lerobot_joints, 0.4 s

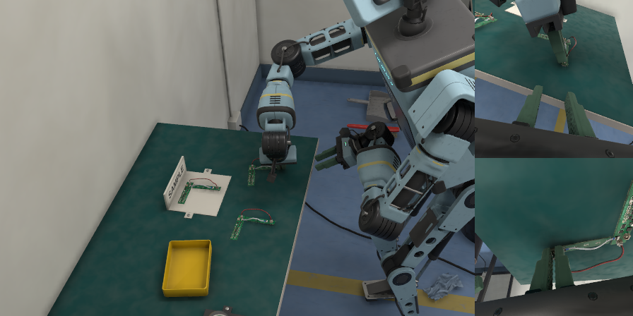R joints 96 6 -105 80 -100 102 -3, 430 -79 23, -13 -47 -87, 98 -17 -6, 6. L joints 51 10 -99 119 -32 -102 -97, 310 -50 42, 85 -16 -50, -18 -98 0, 34. Torso joints 457. Base. Camera 605 1305 1289, -2 -75 -66, -99 10 -8
{"right_j1.pos": 95.8, "right_j2.pos": 6.1, "right_j3.pos": -104.6, "right_j4.pos": 80.2, "right_j5.pos": -100.3, "right_j6.pos": 101.5, "right_j7.pos": -3.1, "right_grip.pos": 5, "left_j1.pos": 50.7, "left_j2.pos": 9.6, "left_j3.pos": -99.4, "left_j4.pos": 119.0, "left_j5.pos": -32.4, "left_j6.pos": -102.2, "left_j7.pos": -97.4, "left_grip.pos": 31, "t1.pos": 457.4, "forward.pos": 0.0, "left.pos": 0.0, "turn_left.pos": 0.0}

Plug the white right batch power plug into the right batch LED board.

{"right_j1.pos": 95.5, "right_j2.pos": 5.9, "right_j3.pos": -104.8, "right_j4.pos": 79.6, "right_j5.pos": -100.5, "right_j6.pos": 101.2, "right_j7.pos": -3.3, "right_grip.pos": 5, "left_j1.pos": 50.7, "left_j2.pos": 9.6, "left_j3.pos": -99.4, "left_j4.pos": 119.0, "left_j5.pos": -32.4, "left_j6.pos": -102.2, "left_j7.pos": -97.4, "left_grip.pos": 31, "t1.pos": 457.4, "forward.pos": 0.0, "left.pos": 0.1, "turn_left.pos": 0.0}
